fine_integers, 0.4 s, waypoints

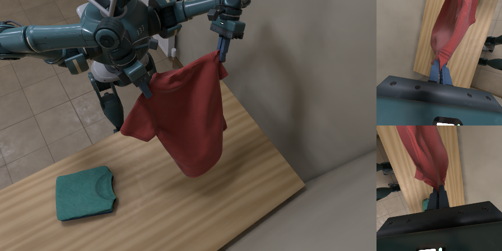R 446 -77 1342, 41 21 -89, 91 2 42, 3. L 442 203 1350, 40 -34 -85, -91 -3 -42, 4. Base. Camera 846 -243 2010, -33 29 -90, 53 85 8
44552,-7655,134238,19925,21194,6597,255,44172,20286,134994,-20400,21492,-8411,422,0,0,0

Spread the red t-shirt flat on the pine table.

50591,-7585,135976,19228,20693,7398,0,50175,20446,136764,-19548,21009,-9160,602,54,2,-1
